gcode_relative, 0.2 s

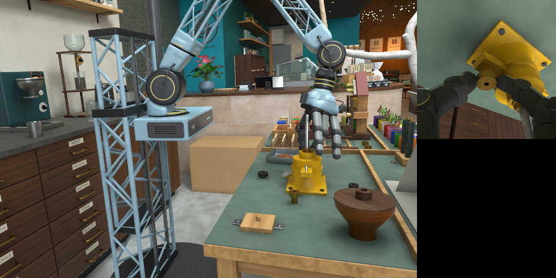R 573 -125 106, -24 -20 -95, 53 -85 5, 22, tips 0 -24 176, 30 98 176, 0 22 178, -30 101 174. Camera 544 -1109 349, -28 94 -21, 96 27 -6

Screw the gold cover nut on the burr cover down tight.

G91 G1 X-0.7 Y0.1 Z-0.6 A0.0 B0.1 C12.2 S23.1
M100 (thumb) 0.0 -2.6 0.5
M100 (middle) 0.0 3.5 1.0
